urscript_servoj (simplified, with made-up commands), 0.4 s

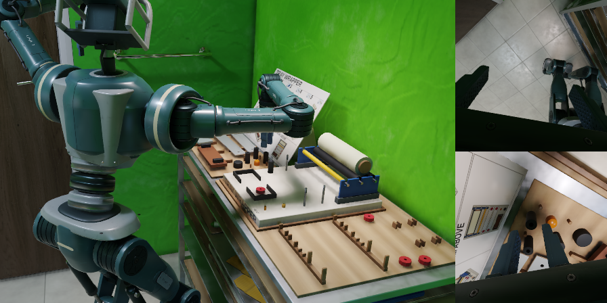R joints 88 53 -83 98 -90 95 134, 479 -271 87, 0 0 -100, -100 0 0, 30. L joints 2 133 11 94 135 -97 10, 356 412 328, 0 0 -100, 0 -100 0, 110. Torso joints 356. Base. Camera -857 -905 640, 80 47 -37, 52 -86 3
right: servoj([1.5331, 0.9312, -1.4457, 1.7038, -1.5792, 1.6638, 2.3374])
right: rq_move(185)
left: servoj([0.0336, 2.3289, 0.1852, 1.6448, 2.3495, -1.6861, 0.1820])
left: rq_move(0)
set_torso([0.356])
set_base([0.000, 0.000, 0.0000])

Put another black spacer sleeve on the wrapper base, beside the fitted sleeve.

right: servoj([1.4763, 0.9346, -1.4686, 1.7090, -1.6258, 1.6043, 2.3424])
